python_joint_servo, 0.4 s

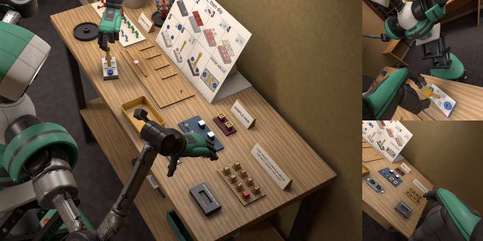R joints -47 77 106 112 95 -99 10, 365 -471 262, 0 0 -100, 100 0 0, 96, tips 15 -12 123, 21 106 124, 4 106 125, -13 107 122, -28 104 102. L joints 128 35 -120 64 148 -105 -114, 525 217 133, -1 1 -100, 77 64 0, 32, tips 15 -23 124, 24 -70 126, 6 -70 125, -10 -41 59, -22 -40 54. Torso joints 179. Base. Camera -129 -1064 1292, 41 52 -75, 79 -61 1
right.servo_j([-0.826, 1.350, 1.856, 1.951, 1.660, -1.727, 0.170])
right.gripper.move(0.096)
right.move_thumb(0.015, -0.012, 0.123)
right.move_index(0.021, 0.106, 0.124)
right.move_middle(0.004, 0.106, 0.125)
right.move_ring(-0.013, 0.107, 0.122)
right.move_little(-0.028, 0.104, 0.102)
left.servo_j([2.234, 0.616, -2.086, 1.111, 2.577, -1.839, -1.989])
left.gripper.move(0.032)
left.move_thumb(0.015, -0.023, 0.124)
left.move_index(0.024, -0.070, 0.126)
left.move_middle(0.006, -0.070, 0.125)
left.move_ring(-0.010, -0.041, 0.059)
left.move_little(-0.022, -0.040, 0.054)
torso.move(0.179)
base.move(0.000, 0.000, 0.000)

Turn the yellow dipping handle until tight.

right.servo_j([-0.829, 1.349, 1.853, 1.952, 1.659, -1.723, 0.170])
left.servo_j([2.307, 0.979, -2.015, 1.516, 2.423, -1.302, -1.115])
left.gripper.move(0.034)
left.move_thumb(0.015, -0.022, 0.124)
left.move_index(0.024, -0.071, 0.125)
left.move_middle(0.006, -0.071, 0.125)
left.move_ring(-0.010, -0.041, 0.064)
left.move_little(-0.022, -0.040, 0.059)
torso.move(0.180)
